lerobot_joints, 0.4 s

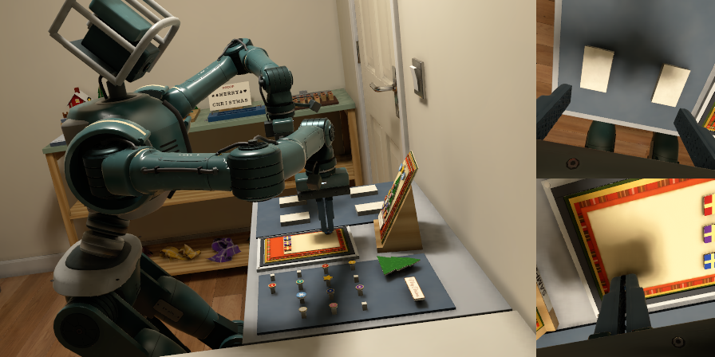R joints 90 31 -94 102 -90 86 -19, 441 -91 32, -1 2 -100, -100 0 1, 4. L joints 116 37 -106 117 -71 81 -104, 375 116 122, -1 0 -100, 0 -100 0, 110. Torso joints 291. Base. Camera 388 -1293 535, -5 95 -30, 99 0 -15
{"right_j1.pos": 89.9, "right_j2.pos": 30.8, "right_j3.pos": -93.6, "right_j4.pos": 101.8, "right_j5.pos": -90.1, "right_j6.pos": 85.8, "right_j7.pos": -18.9, "right_grip.pos": 3, "left_j1.pos": 116.1, "left_j2.pos": 36.8, "left_j3.pos": -106.0, "left_j4.pos": 117.0, "left_j5.pos": -70.9, "left_j6.pos": 81.2, "left_j7.pos": -104.4, "left_grip.pos": 100, "t1.pos": 290.8, "forward.pos": 0.0, "left.pos": 0.0, "turn_left.pos": 0.0}

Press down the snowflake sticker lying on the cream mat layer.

{"right_j1.pos": 89.1, "right_j2.pos": 30.7, "right_j3.pos": -94.1, "right_j4.pos": 101.5, "right_j5.pos": -90.9, "right_j6.pos": 85.0, "right_j7.pos": -19.0, "right_grip.pos": 6, "left_j1.pos": 116.1, "left_j2.pos": 36.8, "left_j3.pos": -106.0, "left_j4.pos": 116.9, "left_j5.pos": -70.9, "left_j6.pos": 81.2, "left_j7.pos": -104.5, "left_grip.pos": 100, "t1.pos": 290.6, "forward.pos": -0.1, "left.pos": 0.2, "turn_left.pos": 0.0}
